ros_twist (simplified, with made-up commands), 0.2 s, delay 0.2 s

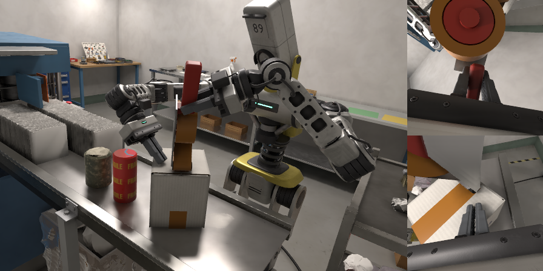R 543 -61 190, -13 73 -67, 98 18 1, 4. L 558 34 367, 49 -75 -45, 63 66 -40, 22. Base. Camera 1035 467 541, -74 -58 -36, -64 76 10

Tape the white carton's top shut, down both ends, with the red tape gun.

right_twist: {linear: {x: 0.000, y: 0.000, z: 0.000}, angular: {x: 0.00, y: 0.00, z: 0.00}}
right_gripper: {position: 0.007}
left_twist: {linear: {x: 0.071, y: 0.074, z: -0.031}, angular: {x: -0.27, y: 0.27, z: 0.00}}
left_gripper: {position: 0.000}
cmd_vel: {linear: {x: 0.000, y: 0.000}, angular: {z: 0.00}}
